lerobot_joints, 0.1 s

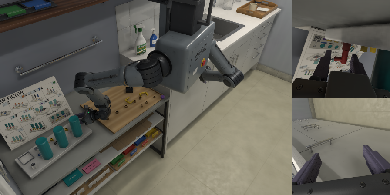R joints -55 -3 29 118 34 -48 -47, 18 -593 66, -4 -71 -70, -2 70 -71, 94. L joints 74 21 -143 84 -48 -79 18, 548 320 66, 83 44 -34, -47 88 0, 45. Torso joints 507. Base. Camera -387 925 1118, 41 -64 -65, -84 -54 0
{"right_j1.pos": -55.3, "right_j2.pos": -3.2, "right_j3.pos": 29.2, "right_j4.pos": 118.1, "right_j5.pos": 34.1, "right_j6.pos": -47.9, "right_j7.pos": -46.6, "right_grip.pos": 100, "left_j1.pos": 74.0, "left_j2.pos": 20.8, "left_j3.pos": -142.7, "left_j4.pos": 83.8, "left_j5.pos": -47.5, "left_j6.pos": -79.1, "left_j7.pos": 17.7, "left_grip.pos": 48, "t1.pos": 506.9, "forward.pos": 0.0, "left.pos": 0.0, "turn_left.pos": 0.0}

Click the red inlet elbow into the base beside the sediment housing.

{"right_j1.pos": -55.2, "right_j2.pos": -3.3, "right_j3.pos": 29.0, "right_j4.pos": 118.2, "right_j5.pos": 34.2, "right_j6.pos": -47.8, "right_j7.pos": -46.7, "right_grip.pos": 100, "left_j1.pos": 77.7, "left_j2.pos": 22.4, "left_j3.pos": -142.9, "left_j4.pos": 87.9, "left_j5.pos": -48.0, "left_j6.pos": -75.2, "left_j7.pos": 17.2, "left_grip.pos": 48, "t1.pos": 507.0, "forward.pos": 0.1, "left.pos": 0.0, "turn_left.pos": 0.0}
